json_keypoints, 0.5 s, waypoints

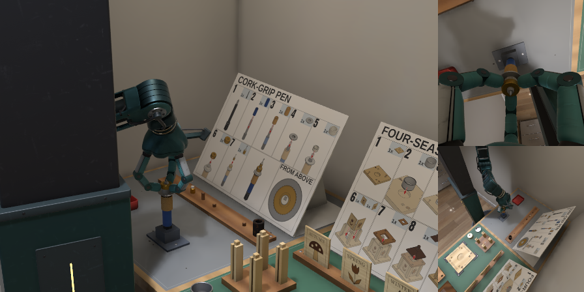R 48 -260 926, 0 0 -100, -82 57 0, 25, tips 0 -21 136, 17 10 135, -18 10 136. Base. Camera -1234 183 1584, 85 -37 -38, -40 -91 0
{"arm": {"points": [48.7, -259.6, 1046.2, 66.7, -272.6, 926.2, 30.0, -247.2, 926.2], "thumb": [0.0, -21.3, 135.6], "index": [17.2, 10.0, 135.3], "middle": [-17.9, 10.3, 135.8]}, "base": [0.0, 0.0, 0.000]}

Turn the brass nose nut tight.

{"arm": {"points": [47.8, -260.3, 1046.5, 58.2, -267.6, 926.5, 38.3, -252.1, 926.5], "thumb": [0.0, -14.4, 133.4], "index": [10.3, 5.4, 132.1], "middle": [-9.7, 5.7, 132.0]}, "base": [-0.1, 0.0, 0.001]}
